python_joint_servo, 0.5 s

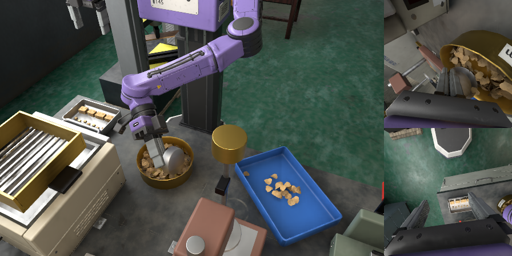R joints 141 39 59 111 97 99 -151, 429 -133 246, 0 0 -100, 0 100 0, 94. L joints 82 24 80 72 -4 106 -62, 696 245 64, 57 63 -54, -78 18 -60, 7. Torso joints 740. Camera 1101 538 668, -64 -32 -70, -42 91 -3
right.servo_j([2.453, 0.673, 1.030, 1.935, 1.686, 1.723, -2.641])
right.gripper.move(0.094)
left.servo_j([1.429, 0.420, 1.404, 1.251, -0.069, 1.855, -1.086])
left.gripper.move(0.007)
torso.move(0.740)

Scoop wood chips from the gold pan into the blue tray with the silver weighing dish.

right.servo_j([2.455, 0.672, 1.031, 1.932, 1.688, 1.726, -2.643])
left.servo_j([1.366, 0.496, 1.458, 1.462, -0.228, 1.800, -0.770])
left.gripper.move(0.004)
torso.move(0.738)
